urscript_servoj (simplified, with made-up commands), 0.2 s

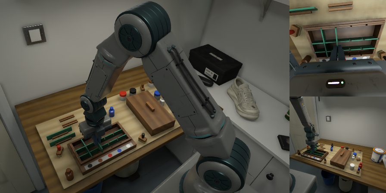R joints -18 38 -3 118 5 23 17, 485 117 62, 0 0 -100, -11 -99 0, 2. Torso joints 566. Base. Camera -8 389 787, 52 -55 -65, -67 -74 9
servoj([-0.3151, 0.6683, -0.0565, 2.0629, 0.0856, 0.4091, 0.3001])
rq_move(249)
set_torso([0.566])
set_base([0.000, 0.000, 0.0000])

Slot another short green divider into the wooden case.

servoj([-0.3117, 0.7001, -0.0521, 2.0578, 0.0877, 0.3826, 0.2977])
rq_move(254)
set_base([0.000, 0.000, 0.0002])
